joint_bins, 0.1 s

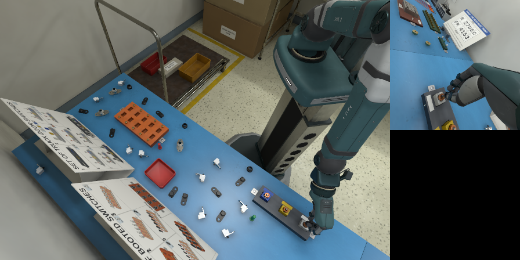R joints -78 51 113 -25 0, 163 538 91, 1 7 -100, 22 97 7, 4, tips 16 36 124, 24 53 125, 7 56 125. Torso joints 857. Base. Camera 579 613 870, -10 -52 -85, -99 15 2

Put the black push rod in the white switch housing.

128 131 127 126 134 0 128 128 128 128 128 128 128 128 128 128 128 128 128
